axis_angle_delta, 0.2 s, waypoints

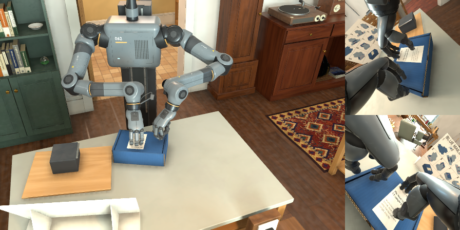R 546 53 909, -15 -9 -99, 97 18 -16, 56, tips 17 11 124, 27 83 125, 6 83 125, -16 83 121. L 521 168 909, -9 12 -99, -64 76 15, 21, tips 17 -28 124, 25 -65 124, 6 -66 125, -13 -40 67. Base. Camera 1665 203 1829, -81 1 -58, 0 100 1

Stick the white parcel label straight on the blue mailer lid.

right position: -0.1 0.2 -0.9; rotation: -0.30 -0.01 -0.95 1.3; gripper: 5.6; thumb: 0.0 0.0 0.0; index: 0.0 0.0 0.0; middle: 0.0 0.0 0.1; ring: 0.0 0.0 0.0
left position: 0.0 0.1 -1.3; rotation: 0.17 0.56 -0.81 0.5; gripper: 2.0; thumb: 0.0 -0.1 0.0; index: 0.0 -0.1 0.0; ring: 0.0 0.0 -0.1
base: 0.0 0.0 0.0
